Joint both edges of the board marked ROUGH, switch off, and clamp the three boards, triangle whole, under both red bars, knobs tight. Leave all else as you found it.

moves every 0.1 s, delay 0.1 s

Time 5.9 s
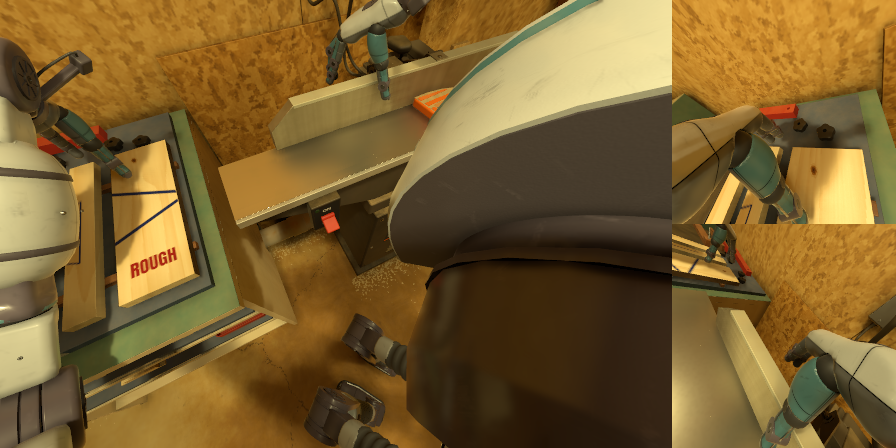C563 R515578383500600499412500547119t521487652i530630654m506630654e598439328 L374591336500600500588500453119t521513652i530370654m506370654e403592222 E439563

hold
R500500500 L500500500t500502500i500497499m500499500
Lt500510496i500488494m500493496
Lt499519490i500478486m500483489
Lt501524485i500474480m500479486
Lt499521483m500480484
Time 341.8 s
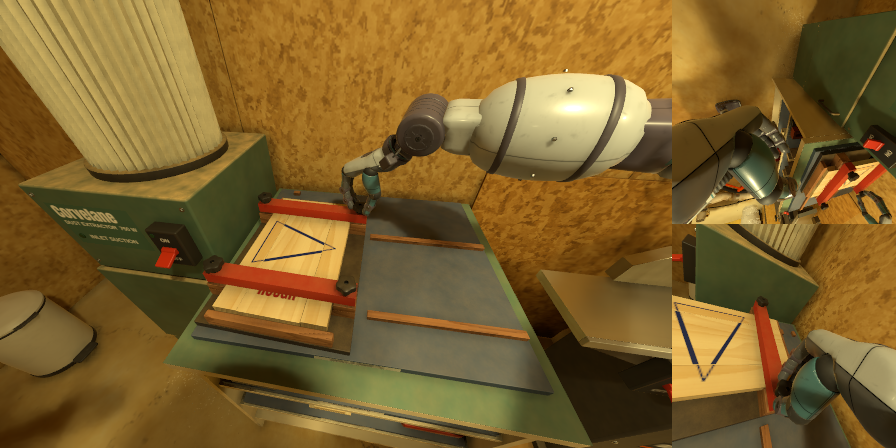C540 R517586370500600500429500570027t520533653i529579654m506581654e636522296 L385585257586500552500400500045t521475653i530410654m506410655e367514124 E500540

hold
hold
R500499502500515500500e499515503
R500499502500530500500e495528508
R500499503500541500500e489532513
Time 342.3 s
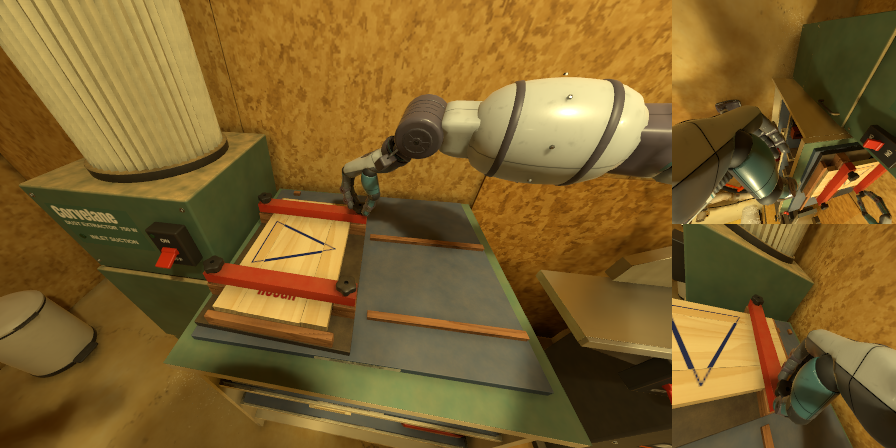C540 R517587370500600500438500579027t520533653i529579654m506581654e636524297 L385585257586500552500400500045t521475653i530410654m506410655e367514124 E500540

R500499503500545500500
R500499503501540500500
R500498502501524499500
Rt506533489m501491497
hold
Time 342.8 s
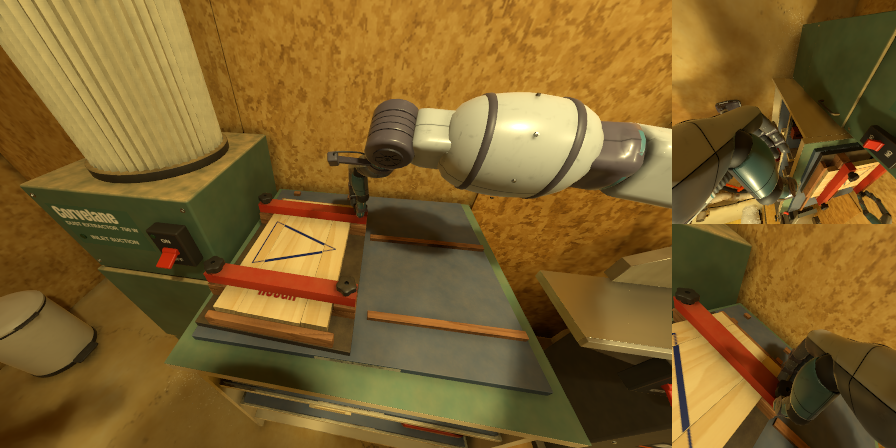C540 R517587371499600500491500600027t520533653i529579654m506581654e629532303 L385585257586500552500400500045t521475653i530410654m506410655e367514124 E500540

hold
R500499502500519499500
R500499503500539500500
R500499503500550500500e458497528
R500499502499547499500
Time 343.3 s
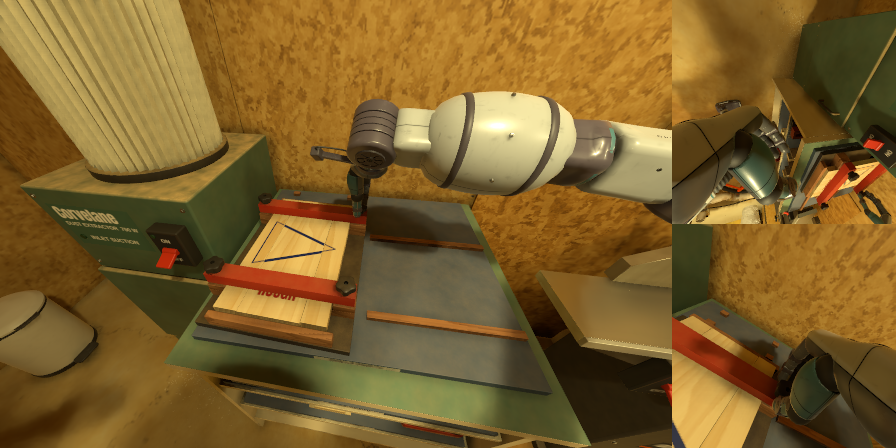C540 R517587372498600500524500597027t520533653i529579654m506581654e623533308 L385585257586500552500400500045t521475653i530410654m506410655e367514124 E500540

R500499501499531498500
hold
R500498500500503499500
hold
hold
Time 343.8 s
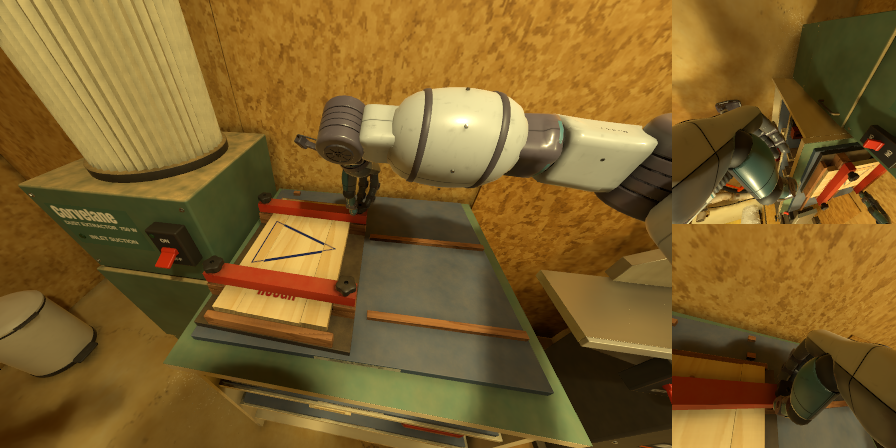C540 R517586372499600501558500582027t520533653i529578654m506581654e611532314 L385585257586500552500400500045t521475653i530410654m506410655e367514124 E500540

R500499500
R500499500499507499500e493487503
R500499501499521500500e478468508
R500499501499533500500e466456511
R500499501499537499500e462457511
R500499501499530499500t508532489i500480493m500489496e468466507
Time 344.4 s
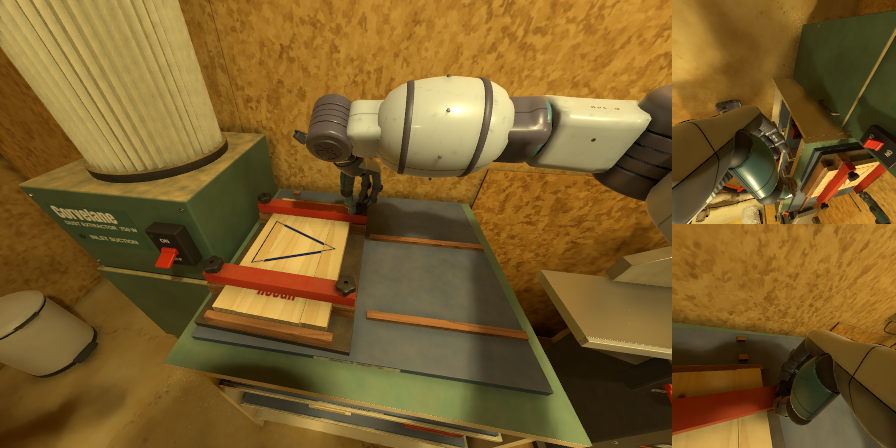C540 R517586372499600501576500565027t519533653i529578654m506582654e605523317 L385585257586500552500400500045t521475653i530410654m506410655e367514124 E500540

R500498500499516499500
hold
hold
hold
Rt507525493i499485495m500492497
